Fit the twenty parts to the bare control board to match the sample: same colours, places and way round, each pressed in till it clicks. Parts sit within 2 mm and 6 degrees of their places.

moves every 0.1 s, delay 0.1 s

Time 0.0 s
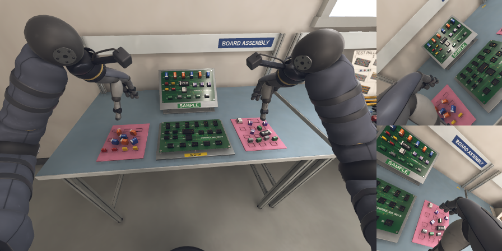C543 R559566348500600500512500599096t515488623i521606624m504606625r487607622l472604602e604573291 L451561342500600500487500401096t515512623i521394624m504394625r487393622l472396602e391568301

hold
B505500504
B519500514
B533501526
R499503507 L499503506 B541501532
B538501529
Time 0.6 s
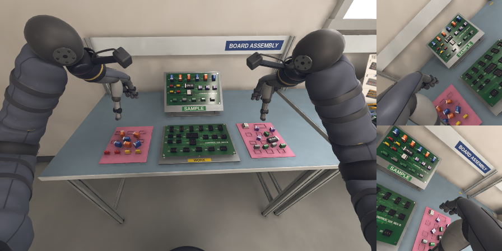C542 R559566348500600501512499599096t515488623i521606624m504606625r487607622l472604602e604573288 L451561342500600501487501401096t515512623i521394624m504394625r487393622l472396602e392568302

B526500519
hold
R501496490 L501496491
hold
hold
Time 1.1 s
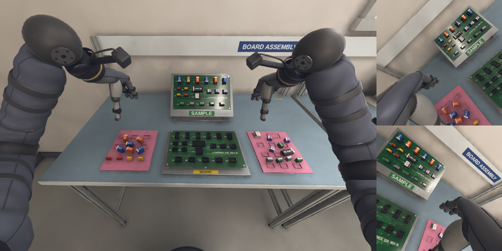C542 R559565348500600500512500599096t515488623i521606624m504606625r487607622l472604602e604573292 L451561342500600501487501401096t515512623i521394624m504394625r487393622l472396602e391568303

hold
hold
hold
hold
hold
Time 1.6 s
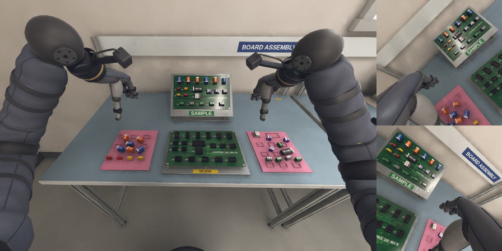C543 R559566348500600500512500599096t515488623i521606624m504606625r487607622l472604602e604573291 L451561342500600500487500401096t515512623i521394624m504394625r487393622l472396602e391568302

R500500500
R500501502
Li499500500m500513500r500505501
Li497500500m500539491r500528499l501515506
Li495500500m501556468r501560478l505546502
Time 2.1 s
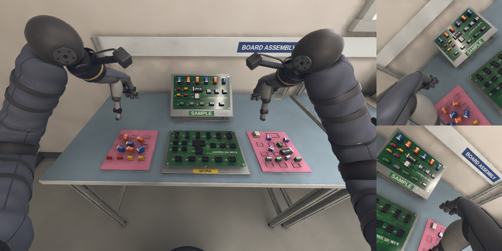C543 R559566348500600500512500599096t515488623i521606624m504606625r487607622l472604602e604573291 L451561342500600500487500401096t515512623i520394624m504402625r488397622l472396603e391568301

Li495500500m502545454r502558452l507563477
Lm502521461r504532448l506546454
Lm501505480r502507468l503516460
Lr500500489l501501482
Ll500498495
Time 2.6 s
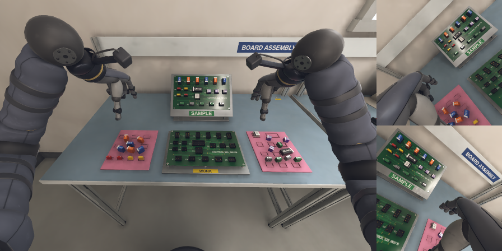C543 R559566348500600500512500599096t515488623i521606624m504606625r487607622l472604602e604573291 L451561342500600500487500401072t515512623i515395624m506456575r490460567l478461564e391568301

Lr500500499l500499497
hold
L500503501499503501500e498497498
L499507504498509504500l501501499e490494493
L496513506497515505500e484490487
L492519508495520505500e480488482
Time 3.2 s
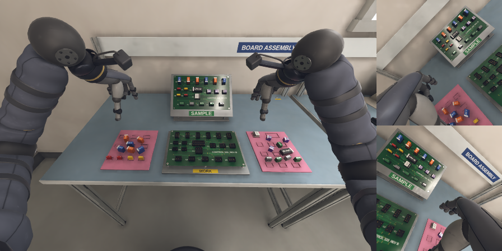C543 R559566348500600500512500599096t515488623i521606624m504606625r487607622l472604602e604573291 L450563343496600498479497402072t515512623i515395624m506456575r490460566l479461560e387565298

L487524510495523504500e476486476
L482526511496524501500e473484470
L477526512498521498500e473485467
L472525513500517495500e474486464
L469522512502512493500e478489465
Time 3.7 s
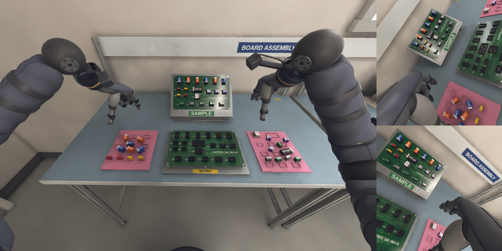C543 R559566348500600500512500599096t515488623i521606624m504606625r487607622l472604602e604573291 L441576349491599494443490419072t515512623i515395624m506456575r490460566l479461560e374557283

L471517511504508493500e482491469
L476512508504505494500e488495477
L485506505503502496500e493497486
L494503502
hold
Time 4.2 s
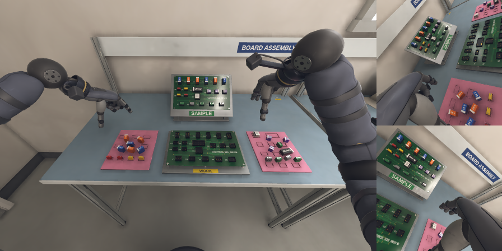C543 R559566348500600500512500599096t515488623i521606624m504606625r487607622l472604602e604573291 L429583353500600500434500425072t515512623i515395624m506456575r490460566l479461560e369555273

hold
hold
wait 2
Ri499500500m500495500r500499500
Ri497500500m500471496r500482501l500495503
Ri495500500m501447477r501452490l503467506
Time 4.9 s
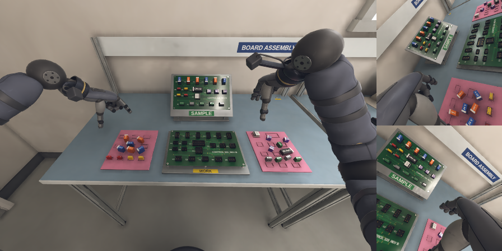C543 R559566348500600500512500599096t515488623i520606624m504596625r487601622l472603603e604573291 L429584353500600500434500425072t515512623i515395624m506456575r490460566l479461560e369555273

Rm502448460r502438461l507440489
Ri497500500m502470456r502457450l507444460
Rl502472455
Rm500499489r501498481
Rm500499497l501500492
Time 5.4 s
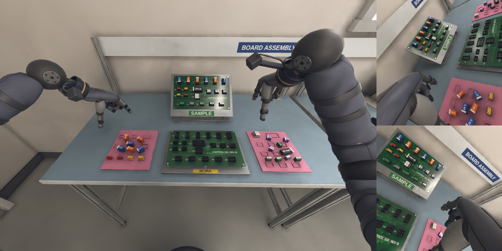C543 R559566348500600500512500599072t515488623i515605624m506544576r490540571l478539564e604573291 L429584353500600500434500425072t515512623i515395624m506456575r490460566l479461560e369555273

Rr500500495l501500496
Rr500500498l501500498
Rl500501498
Rl500500499
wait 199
R502501501t500503501i500492502 L499500499500499500500t500497501i500508502
R504502502500501500500t500511501i500484501e507496496 L498501498500498500500t500489502i500517502
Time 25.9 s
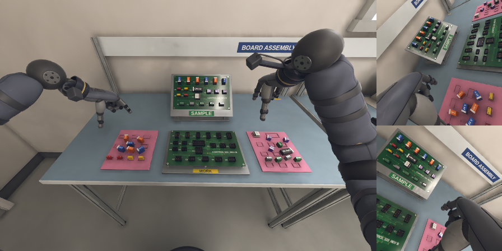C543 R559566348500600500512500599070t515488623i515603624m506543575r490540566l479539560e604573291 L429584353500600500434500425070t515512623i515397624m506456575r490460566l479461560e369555273

R508504503500502500500t500511501i500485501e512492493 L497502496500496500500t500489501i500516501
R511506504500503500500t500513500i500489500e514492491 L497504495500495500500t500488500i500511500
R514510505500503500500t500511500i500488500e516493488 L495506494500493501500t500490500i500511500
R516513507500503500500t500512500i500488500e516494487 L494508493500492501500t500489500i500512500
R517515507500504500500t500513500i500489500e516496486 L494510492500492500500t500488500i500511500
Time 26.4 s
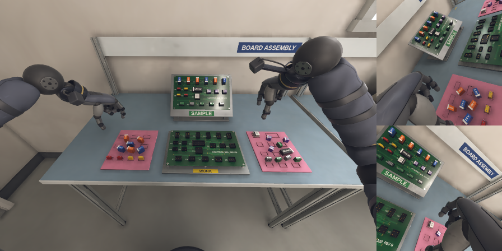C543 R564570350500600500517500599042t515506624i515582626m506543575r490540566l479539560e610570287 L427586351500600500441500419043t515495625i515418626m506456575r490460566l479461560e368555270

R517516507500504500500t500511500i500488500e512501488 L493511492500492500500t500490500i500512500
R516517507501504500500t500510500i500495500e509506489 L494510493500491500500t500490500i500513500
R516518507500504500500t500509500i500495500 L494511493500491500500t500491500i500506500
R517519507500504500500t500499500i500496500 L494512492500492500500t500490500i500506500
R517520507500504500500t500503499i500491498m500500498r500501499l500500498 L493512492500492500500t500489500
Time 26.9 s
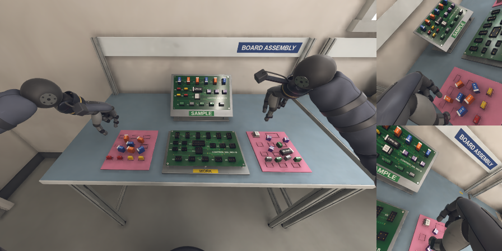C543 R574580355500600500525500597019t515522625i515569626m506543574r490540566l479539560e616572280 L423593346500600500456500410017t515478625i515434626m506456575r490460566l479461560e365554261

R516520507501504500500t500501500i500499500m500501500r500501500l500500499 L493512493500492500500t500498499i501507499m500500499l500500499
R516520507501504500500t500506499i500496499m500500499r500500499 L494513493500492500500t500498500i500501500m500500499
R516521507500504500500t500502500i500503500m500500501r500500501l500500501 L494514492500491500500t500497500i500499500m500501500
R516522507500503500500t500502500i500499500r500499500 L494513492500491500500m500500501
R517523507500503500500t500506499i500495499m500500499r500500498l501500499 L494514493500492500500
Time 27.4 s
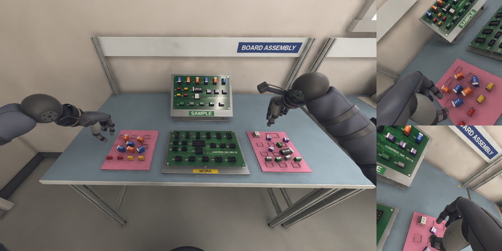C543 R583592359500600500531500595015t515525624i516566625m506543574r490540566l478539560e619577276 L420600342500600500471500404008t515471625i516437626m506457574r490460566l479461559e364553255

R517523507500504500500t500501500i500501500m500501500r500501500l501500500 L494514493500492500500
R516523507500504500500i500504501m500500501r500500501 L494515492500492500500
R516524507500504500500t500498501m500500501l500500501 L493515492500491500500
R516525507501504500500 L494515493500491501500
R516524507501504500500i499500500 L494515493500492501500
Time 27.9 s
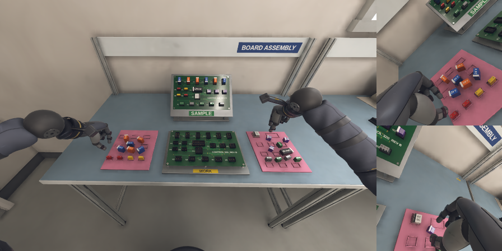C543 R591603362500600499537501593015t515526624i516568626m506544574r490540566l479539560e619580273 L417607339500600500485500401008t515470625i516437626m506456575r490460566l479461559e363552252

R515522506500504500500 L494513494500493500500
R513518505 L495511494500494500500
R508513504500502500500 L497508496500496500500
R505508502 L498505497500497500500
R502504501 L499503499
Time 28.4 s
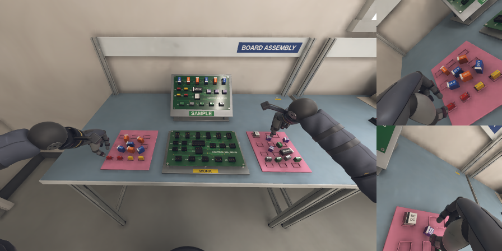C543 R597613365499600500542501591015t515526624i515568626m506543574r490540566l479539560e619584271 L414613336500600500497500400008t515470625i516437626m506456575r490460566l479461559e363551249

hold
L500500500
hold
R500501500 L500501499
R500509499500499500500 L501509499500499500500
R499517499500498500500 L501518498
R499519500 L501520499
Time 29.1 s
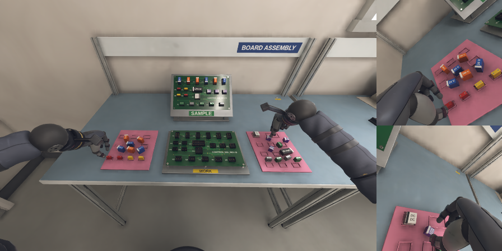C543 R598616365500600500542501591015t515526624i515568626m506543574r490540566l479539560e619585270 L414616336500600500498500400008t515470625i516437626m506456575r490460566l479461559e363552250

R500515500t500505500i500495500 L501516500t499496500i500505500
R500509500i501494500 L500509500t499495500i500506500
R500504500t500505500i501494500 L500504500t500495500i501506500
Rt500505500i501494500 Lt500495500i501506500
Rt500504500i500494500 L500500500t500495500i501506500
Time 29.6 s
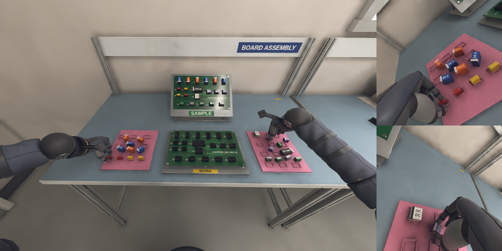C543 R597622365500600500541500591007t515531625i516562626m506543574r490540566l479539560e619587269 L415622335500600500498500400000t515465625i516443626m506456575r490460566l479461559e363553252

Rt500501499i500497499 Lt500499499i500503499
Rt500506498i501493497m500500499r500501498l500500499 Lt501495498i501507497m500500498r500500499
Rt501512496i502489495m500500497r500500497l501500497 Lt501490496i502512495m500500497r500500497l500500498
Rt501514496i502488496r500500497 Lt501485495i502512495m500500497l501500497
Rm500500497r500500497l501501497 Li502510495m500500497r500500497
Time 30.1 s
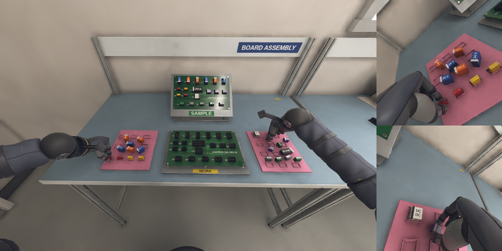C543 R597622365500600500541501591004t515532624i516559625m506544572r490540564l479539558e619587269 L414622335500600500498500400000t515465625i517447626m506456573r490460564l479461558e363553251

Rm500500497r500500497l501500497 Lm500500497r500500497l501499497
Rm500500497r500500497l500500498 L500499499m500500497r500500497
Rm500500497r500500497l500500498 L500493499t501488496i502513494m500500497r500500497l500500498
L501486500m500500497r500500497l500500498
Rm500500497r500501497l500501498 L507479501
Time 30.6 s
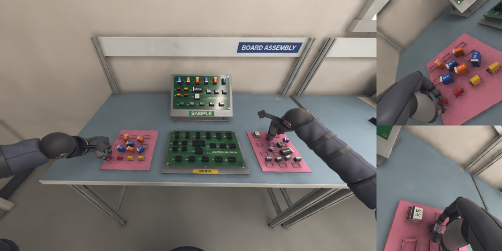C543 R597622365500600500541500591004t515532624i516559625m507544568r490540560l479539554e619587269 L414620335500600500498500400000t514462624i516444626m506456568r490460560l479460554e363552251

L515474501t502489496m500500497r500499498l500499498
Rm500500497l500501498 L528472503
Rm500500497r499501499 L541473505
L552481506m500499498r499499499l500499499
L559489506500499500500e522517560
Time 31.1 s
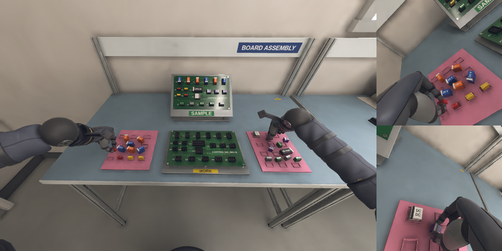C543 R597622365500600500541500591004t515532624i516559625m507544564r490541557l479541552e619587269 L429607337500600500498500400000t514462624i516445625m506456565r491460558l479459552e366557265

Rm500501499r500501499l500501499 L562496507e529517564
L563498507m500500499r500499499e537516564
L562500506e543515560
L562500506e549512556
L562501506e553510550
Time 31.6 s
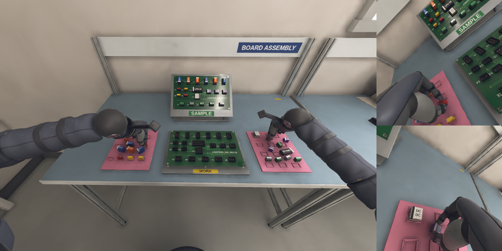C543 R597622365500600500541500591005t515532624i516559625m507545562r490542556l478542551e619587269 L462605341500600500499500400000t514463624i516445625m506455563r490458556l478459551e386565298

L561502507e555508543
L555504506e553507534
L547507504e545509524
L533511503e532509514
L520513502e519507507
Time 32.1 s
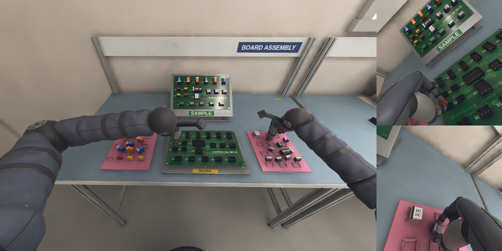C543 R597622365500600500541500591005t515532624i516559625m507545562r490542556l478542551e618587269 L491607344499600500499500400000t514463624i516445625m506455563r490458556l478459551e411569314

L509509500
L502503500t503488496i502512496r500499499
hold
hold
L501506500500494500500
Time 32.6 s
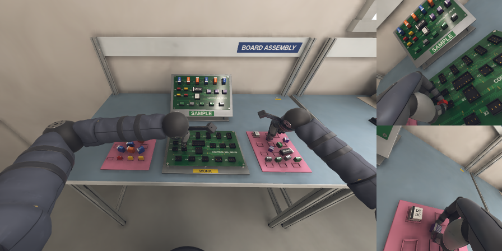C543 R597622365500600500541500591005t515532624i516559625m507545562r490542556l478542551e619587269 L495611345500600500499500400000t515463624i516445626m506455563r490457556l478459551e414570315

L502511500500489500500
L502512500500492500500
L501510500
L500508500
Rt503513496r500501500 L499507500
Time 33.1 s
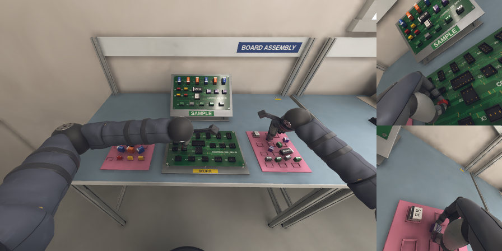C543 R597622365500600500541500591005t515532624i516559625m507545562r490542556l478542551e618587269 L495615345500600500509500400000t515463624i516445626m506455563r490457556l478459551e417574315

L500505499
hold
L501499499
L500497499
L500497499
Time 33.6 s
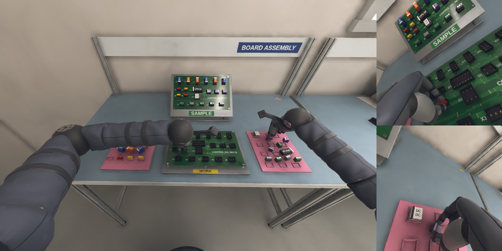C543 R597622365500600500541500591005t516532624i516559625m507545562r490543556l478542551e619587269 L495616345500600500509500400000t515463624i516445626m506455563r490457556l478459551e417574315

hold
Rt501512497
hold
R500498499 Lt502491497i501510496
R500493499 Lt501497499i501503499
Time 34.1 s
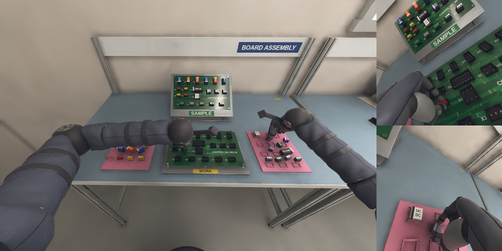C543 R597622365500600500541501591005t516532624i516559625m507545562r490543556l478542551e619587269 L495616345500600500509500400000t515463624i516444626m506455563r490457556l478459551e417574315

R499486499 L501498499t500501500i500499500
R494478498500498500500 Lt500502500i500498500
R487473497500497500500 L500496500t500503500i499497500
R476473495500496500500 L499490500t500504500
R464474493500494500500 L498483500i499496500m500500501r500500501
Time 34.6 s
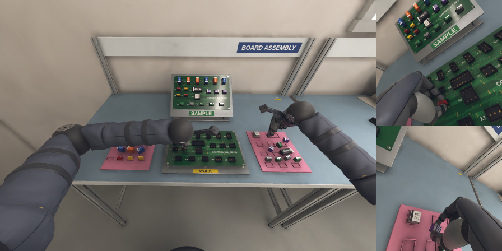C543 R595613365500600500539500592005t516532624i516559625m507545562r490543556l478542551e619585271 L495615345500600500509500400001t515465624i516442626m506455563r490457556l478459551e417574315

R454481490500492500500t500512496 L493480500500503500500t500511500i499488499m500500502r500503503l501502503
R448489489500491500500 L486481500500508500500t501513500i500486499m500501507r500502506l500502505e481484496
R444496488500491500500 L474486500500514500500m500501504r500501504e462487486
R444498488499491500500 L462491501500520500500i500495500m500501507r500500506e447490474
R444499489499491500500 L451496501500526500500m500500506r500500504l500500502e435490460
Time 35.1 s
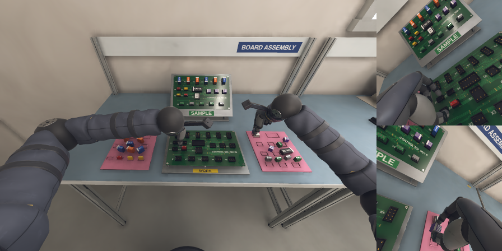C543 R570605359500600500525500597004t515533624i516559625m507545562r490543556l478542551e613585277 L489606345500600500497500400021t515478624i515427625m506456568r490460561l478461555e408568313

R445500489500491500500 L444498501500530500500
R445501488500491500500 L442500500499531500500r500500502l501500502
R447501488500491500500e475503518 L443502500499531499500
R452504490500492500500e478502515 L449507501500528499500l500500502
R460507492500493500500 L457511502501523499500l500500502
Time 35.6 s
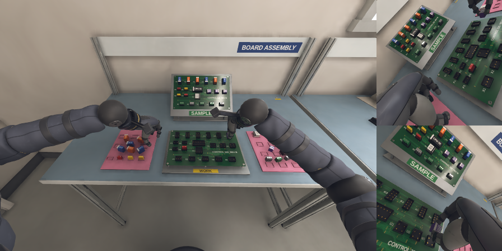C543 R538605352500600500507500600004t515533624i516559625m507545562r490543556l478542551e599588288 L458606345499600500443500418024t515480624i515426625m506456574r490460566l479461558e374561282

R472511494500495501500 L470518501500517500500
R483513496500497501500 L481520501500511500500
R492510498 L491514500
hold
hold
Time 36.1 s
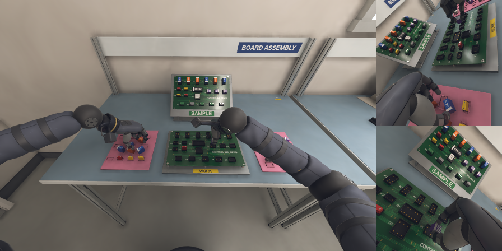C543 R527610350500600500501500600004t515533624i516559625m507545562r490543556l478542551e594591289 L446613345500600500426500433024t515480624i515426625m506456574r490460566l479461560e370561274

hold
R501506501 L501509500
R501512501 L501517500500499500500
R500513500 L500518500
R500510500 L500514500t500497500i500503500
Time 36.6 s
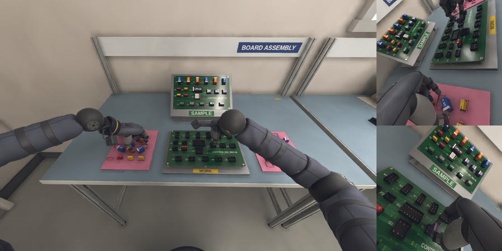C543 R527613350500600500501500600004t515533624i516559625m507545562r490543556l478542551e594593288 L446618345500600500426500432024t515480624i515426625m506456574r490460566l479461560e370562275

R500508500 L500509500t500496500i500504500
R500507500 Li500504500
R500505500 Lt500497500i500504500
Lt500497500i500504500
R500500500 Li500504500
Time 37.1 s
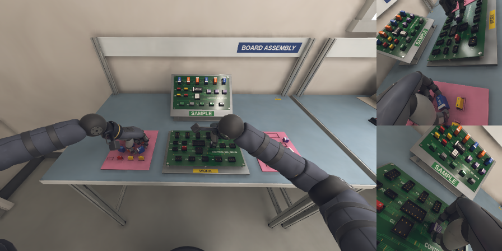C543 R527616351500600501501499600005t515532624i516559625m507545562r490543556l478542551e594594288 L446621345500600501427500432017t515476624i515431625m506456574r490460566l479461560e371563275

R500498500 Lt500497500i500504500
R500498500 L500500500t500501500i499500500
Lt500496499i500504499l500500499
Lt500491498i501509498m500500497r500500497l500500497
R500498500 Lt501488498i502512497l501500497
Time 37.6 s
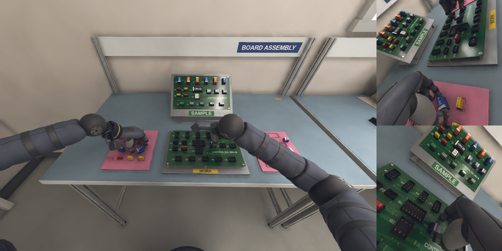C543 R527616350500600500501500600005t515532624i516559625m507545562r490543556l478542551e594594288 L446621345500600500427500432014t516474624i515433625m506456574r490460566l478461559e370563275

Rt501509497i502491497 L500499500m500500497r500500497
R500499500t500503499i500497499 L500493500t501488497i502512497m500500497r500500497l501499498
Rt500499500i500501500 L501486500m500500497l501500498
Rt500498500i499502500 L503479501500498500500m500500497r500500497l500500498
R500497500t500497500i500503500 L506475502500496500500m500500497r500500497l500500498
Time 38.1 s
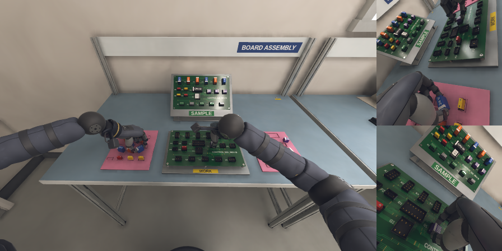C543 R527616350500600500501500600007t515530624i516561626m507545562r490543556l478542551e594594288 L446617345500600500427500432013t516473624i516434625m507456568r490460561l479460555e370562275

R501490500t500497500i499503500 L512472506500493500500
R502483499i500505500m500500501r500500501l500500501 L517473509500490501500m500500497r500499497l500499498
R506480498t500499500m500499505r500497503l500499504 L523480511500487501500e513499524
R513481496i500502500m500499504r500498506l501497504 L526489513500485500500e516500527
R525486494m500499507r500500504l500499504 L527495513500485500500m500499498r499499499l500499499
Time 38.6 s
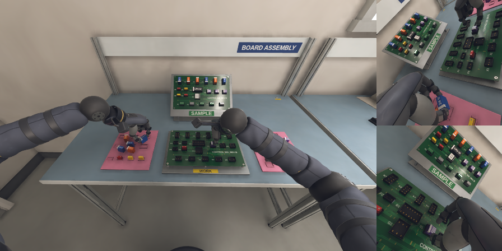C543 R529608350500600500501500600012t515527624i515566626m507544565r490541558l478541553e596590289 L455605350500600500440500420013t516473624i516434625m507456564r491459557l479459552e376561285

R535491491r500500503 L527498513500485500500
R545496488499501500500m499501504r500500502l500500502e536494475 L527500513500484500500
R552498486m499500502r500500502e540492468 L527500513500484500500r500498499
R554499485m500500502r500500502l501500502 L527500513500485500500
R554500485m500500502r500500502 L527500513500485500500
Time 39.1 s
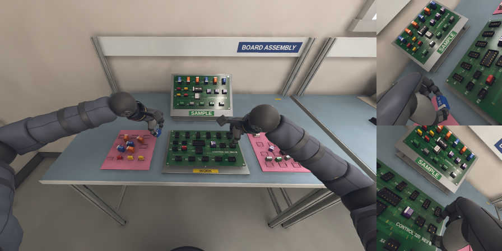C543 R551605344500600500502500600013t515527624i515566626m506544572r490541563l478540557e614587274 L469604357500600500466500406013t516473624i516434625m507455563r490458556l478458552e389564301

R554502485m500500502r500500502l500500502 L527501513501484500500
R553503486m500500502 L526501513501484501500
R547506487r500499501 L523504511500486501500
R540511489l501499501 L520507510500489500500
R528517492 L514512507500492500500
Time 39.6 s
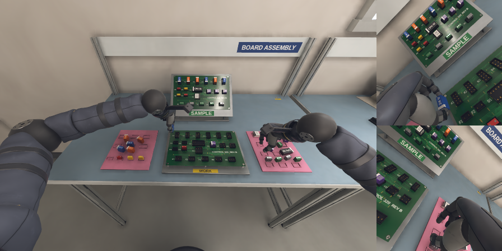C543 R576606337500600500502500600012t515527624i515566626m506543574r490541565l478540559e628582256 L481605364499600500491500400013t516473624i516434625m507455563r490457556l478458551e403565311

R517520495 L508514504500495500500
R508514498 L503510502
hold
L500499500501500500500
hold
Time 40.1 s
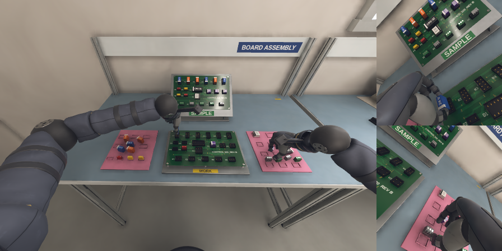C543 R585613335500600500502500600012t515527624i515566626m506543574r490540566l479539560e632580246 L486610366500600500499500400013t516473624i516434625m507455563r490457556l478458551e409568313

hold
R499509500 L500506500500499500500
R499519499 L500511501
R499521499 L500512501
R500515500t500504500i500495500 L500509501e499502499
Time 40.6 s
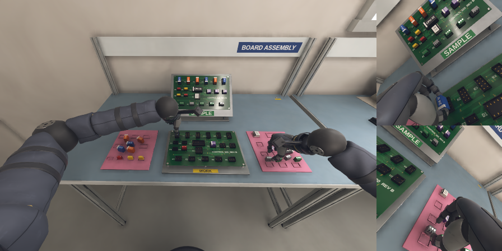C543 R585618335500600499502501600012t515527624i515566626m506543574r490540566l479539560e631582245 L486612366500600500500500400013t516473624i516434625m507455563r490457556l478458551e410570313

R500509500i500494500 L499508500e500499500
R500504500t500504500i500494500 L499507500
Rt500504500i501494500 L500505500
Rt500504500i501494500
Rt500504500 L500500500
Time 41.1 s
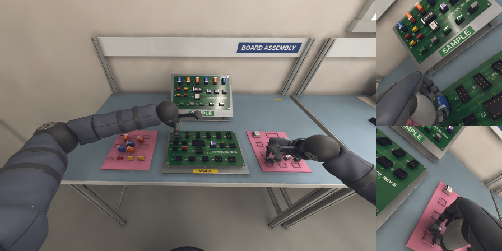C543 R585622335500600500502500600004t515532624i516559626m506543574r490540566l479539560e631583245 L486615366500600500500500400014t515474624i516435625m507455563r490457556l478458551e410570313

Rt500503499i500495498m500500499 L500498500
Rt501508497i502490496m500500497r500500498l500500498 L500498500
Rt501513496i502487495r500500497l501500497
Rt501513496m500500497r500500497
Rt502514496m500500497r500500497l501500497 L500498500
